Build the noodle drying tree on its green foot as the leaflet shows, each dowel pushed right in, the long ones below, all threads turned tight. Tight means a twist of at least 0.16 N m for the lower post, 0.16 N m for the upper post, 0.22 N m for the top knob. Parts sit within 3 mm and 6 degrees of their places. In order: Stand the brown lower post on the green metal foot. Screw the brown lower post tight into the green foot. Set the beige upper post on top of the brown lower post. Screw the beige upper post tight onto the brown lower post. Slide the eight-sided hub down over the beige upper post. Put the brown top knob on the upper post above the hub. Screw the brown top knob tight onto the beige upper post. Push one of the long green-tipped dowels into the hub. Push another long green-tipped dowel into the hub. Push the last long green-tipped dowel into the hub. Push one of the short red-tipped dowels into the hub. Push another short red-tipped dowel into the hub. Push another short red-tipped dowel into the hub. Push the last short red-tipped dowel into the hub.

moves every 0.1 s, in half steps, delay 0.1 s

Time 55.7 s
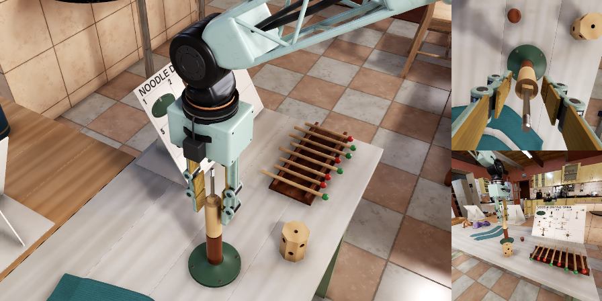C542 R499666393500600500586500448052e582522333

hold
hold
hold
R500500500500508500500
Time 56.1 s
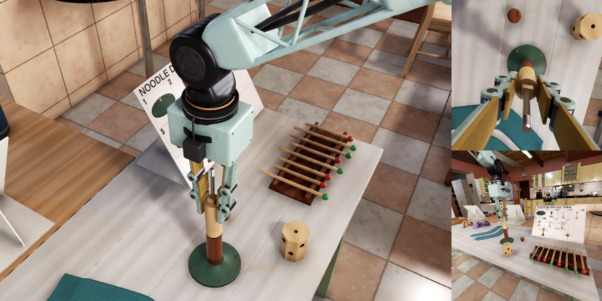C542 R499666393500600500586500448033e582522333

R500500500500536500500
R500500500498566500500
R500500500498580500500
R500500500500584500500
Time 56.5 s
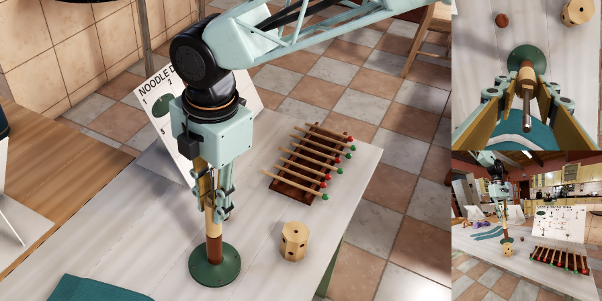C542 R499666393500600500564500423033e582522333

R500500498500584500500
R500500500500582500500
R500500500498582500500
R500500500500582500500
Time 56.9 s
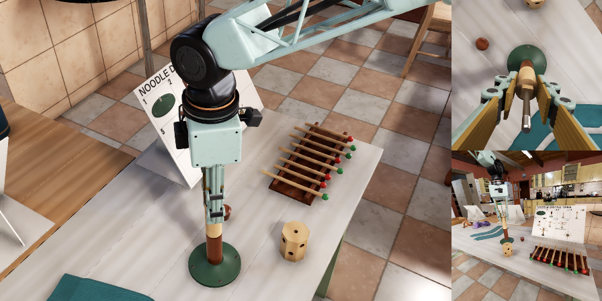C542 R499666393500600500508500400033e582522333

R500500500500582500500
R500500500500582500500
R500500500498584500500
R500500500500584500500
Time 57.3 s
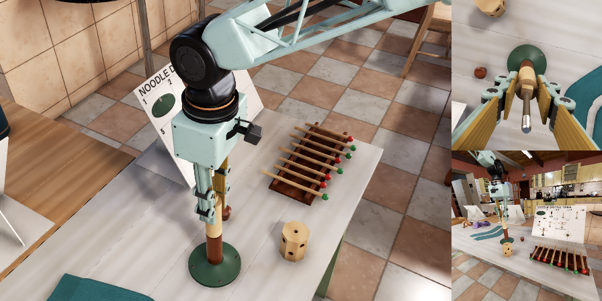C542 R499666393500600500449500414033e582522333

R500500500500582500500
R500500500498582500500
R500500500498582500500
R500500500500582500500
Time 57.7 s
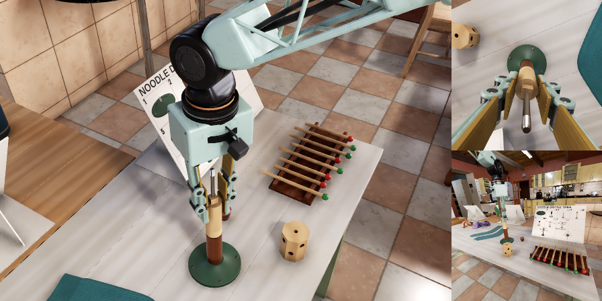C542 R499666392500600500406500466033e582522333

R500500500500584500500
R500500500500584502500
R500500500500582500500
R500500500500582500500
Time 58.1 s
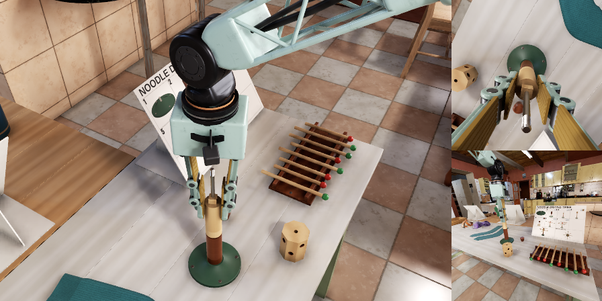C542 R499666392500600500402500519033e582522333

R500500500500582500500
R500500500500582502500
R500500500500582500500
R500500500500582500500
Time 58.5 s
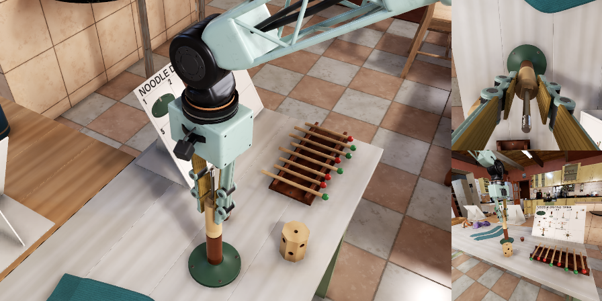C542 R499666392500600500430500572033e582522333

R500500500500584500500
R500500500500582500500
R500500500500582500500
R500500500500582500500
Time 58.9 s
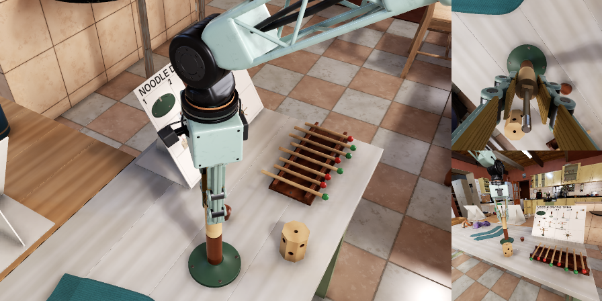C542 R499666393500600500492500600033e582522333

R500500500500582500500
R500500500500568500512
R500500500500536500500
hold
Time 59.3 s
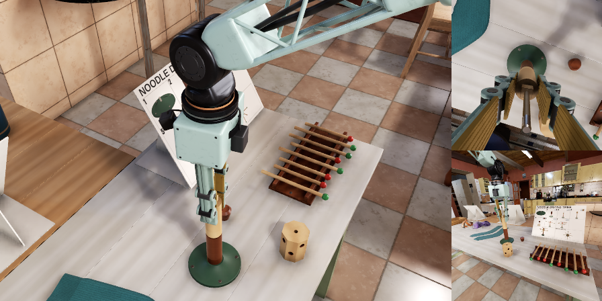C542 R499666393500600500537500593033e582522333

hold
hold
hold
R500500500500484500500
R500500500500452500500
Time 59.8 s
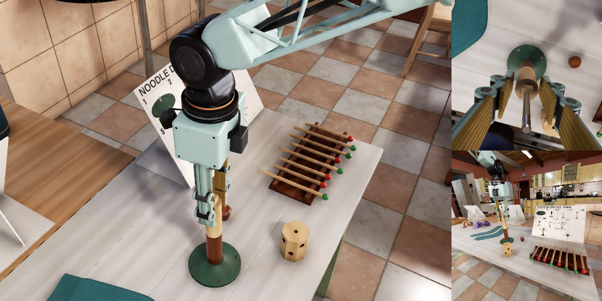C542 R499666393500600500537500593045e582522333

R500500500500426500500
R500500500500418500500
R500500500500416500500
R500500500500416500500
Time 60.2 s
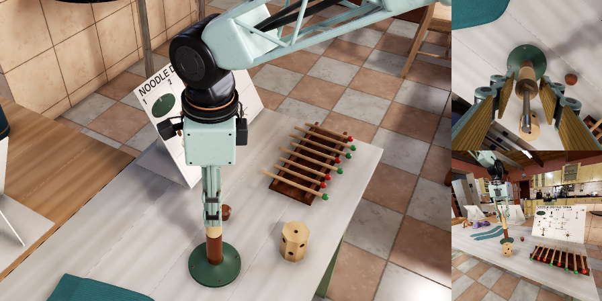C542 R499666393500600500492500600045e582522333

R500500500500418500500
R500500500500418500500
R500500500500416500500
R500500500500416500500
